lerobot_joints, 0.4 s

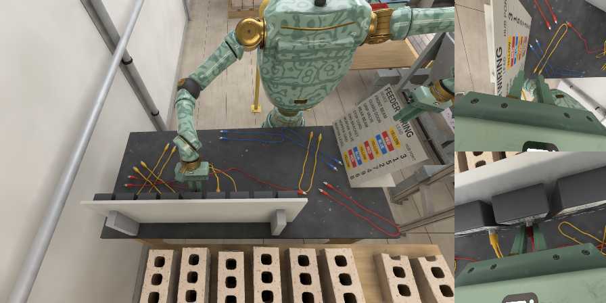R joints 51 55 -35 81 83 -86 38, 591 -454 198, 48 0 -88, 0 -100 -1, 13. L joints -38 108 47 121 143 -87 63, 372 287 312, -1 -34 -94, -5 -94 34, 26. Torso joints 375. Base. Camera 874 -282 969, -51 -6 -86, -1 100 -7
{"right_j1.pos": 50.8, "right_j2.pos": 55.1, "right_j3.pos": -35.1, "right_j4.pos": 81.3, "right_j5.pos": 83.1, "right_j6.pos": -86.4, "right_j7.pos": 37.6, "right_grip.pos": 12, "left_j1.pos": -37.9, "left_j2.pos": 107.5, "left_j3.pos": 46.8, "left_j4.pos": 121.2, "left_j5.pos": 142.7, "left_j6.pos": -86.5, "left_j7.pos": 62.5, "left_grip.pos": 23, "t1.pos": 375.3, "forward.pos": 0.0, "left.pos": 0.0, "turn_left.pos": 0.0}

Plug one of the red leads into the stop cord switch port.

{"right_j1.pos": 51.1, "right_j2.pos": 54.3, "right_j3.pos": -35.0, "right_j4.pos": 80.3, "right_j5.pos": 82.1, "right_j6.pos": -85.4, "right_j7.pos": 37.0, "right_grip.pos": 0, "left_j1.pos": -38.2, "left_j2.pos": 107.9, "left_j3.pos": 46.8, "left_j4.pos": 120.7, "left_j5.pos": 142.8, "left_j6.pos": -86.3, "left_j7.pos": 62.2, "left_grip.pos": 23, "t1.pos": 375.3, "forward.pos": 0.0, "left.pos": 0.0, "turn_left.pos": 0.0}
